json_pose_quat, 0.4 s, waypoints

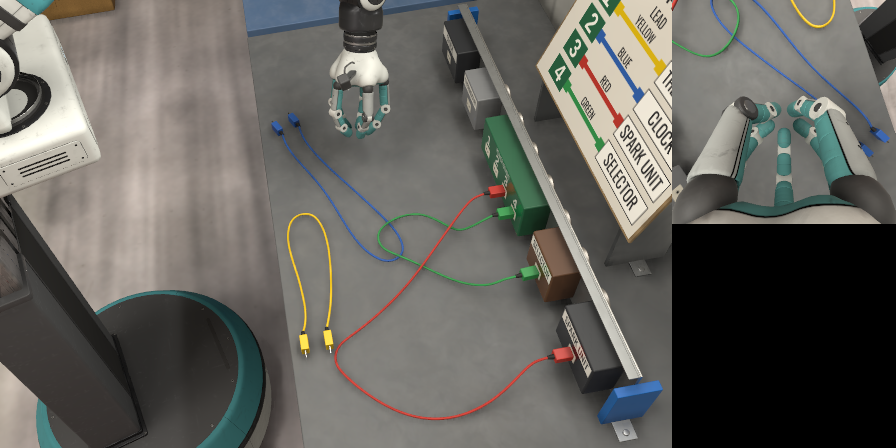R 606 -100 94, -25 -32 -92, 6 94 -34, 24, tips 0 -19 147, 19 -6 147, 12 16 147, -12 17 146, -20 -6 147. Base. Camera 231 -938 1016, 21 56 -80, 90 -43 -7
{"arm": {"position": [0.606, -0.100, 0.094], "rotation": [0.118, -0.050, -0.977, 0.169], "gripper": 0.024, "thumb": [0.000, -0.019, 0.147], "index": [0.019, -0.006, 0.147], "middle": [0.012, 0.016, 0.147], "ring": [-0.012, 0.017, 0.146], "little": [-0.020, -0.006, 0.147]}, "base": [0.000, 0.000, 0.000]}

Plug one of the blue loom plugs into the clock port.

{"arm": {"position": [0.580, -0.059, 0.087], "rotation": [0.129, -0.241, -0.960, 0.060], "thumb": [0.000, -0.020, 0.147], "index": [0.019, -0.006, 0.146], "middle": [0.011, 0.016, 0.147], "ring": [-0.012, 0.017, 0.147]}}
